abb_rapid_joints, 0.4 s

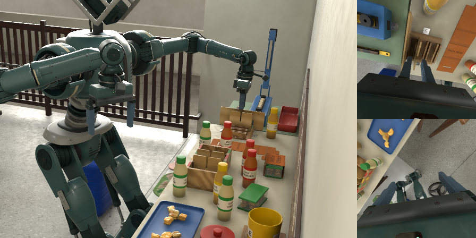R joints 108 72 -85 119 -74 106 -110, 359 -311 259, -1 -1 -100, -35 -94 1, 110. L joints 105 83 -108 95 -88 87 -153, 402 496 123, -1 0 -100, 27 -96 0, 24. Torso joints 367. Base. Camera 1101 -1166 703, -49 80 -35, 84 54 5
T_ROB_R: MoveAbsJ [107.7,71.7,-85.2,119.1,-74.2,106.5,-109.7], vmax, fine, tool0;
T_ROB_R: g_MoveTo 110.0;
T_ROB_L: MoveAbsJ [104.7,83.2,-108.2,94.6,-88.3,86.6,-153.2], vmax, fine, tool0;
T_ROB_L: g_MoveTo 24.1;
Set_torso [367.4];
Set_base [0.0,0.0,0.0];

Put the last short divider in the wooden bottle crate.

T_ROB_R: MoveAbsJ [107.7,71.6,-85.2,119.1,-74.2,106.5,-109.7], vmax, fine, tool0;
T_ROB_L: MoveAbsJ [103.1,82.9,-108.8,94.5,-88.5,84.4,-153.1], vmax, fine, tool0;
